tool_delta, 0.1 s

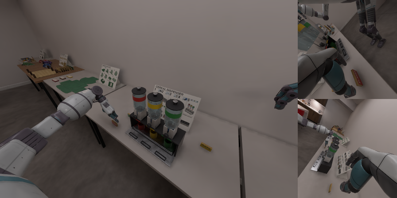R 458 204 224, -16 97 20, -58 -25 77, 67, tips 21 14 153, 30 101 155, 5 102 155. L -302 603 610, 14 98 17, -78 0 63, 59, tips 22 -4 153, 21 -112 155, 9 -55 93. Base. Camera 688, 0 56 83, 100 0 0

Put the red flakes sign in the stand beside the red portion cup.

R500500500t500499500i500500500m500500500 L507502521500500499500i500500500m500500500 B500500500
